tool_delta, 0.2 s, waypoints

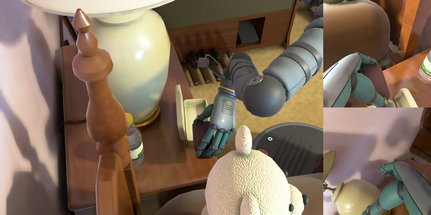R 137 555 1079, -58 -5 -81, -80 18 57, 96, tips 15 -12 123, 21 106 124, 4 106 125, -13 107 122, -28 104 102. L 66 786 593, -52 85 -5, -6 2 100, 93, tips 14 8 124, 22 -103 125, 4 -98 126, -13 -99 121, -28 -96 106. Camera 885, -4 75 67, 100 5 0

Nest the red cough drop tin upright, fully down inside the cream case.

R500500500500500500500 L497544499502500497484t499460502i499522504m501511499r501506502l500500500
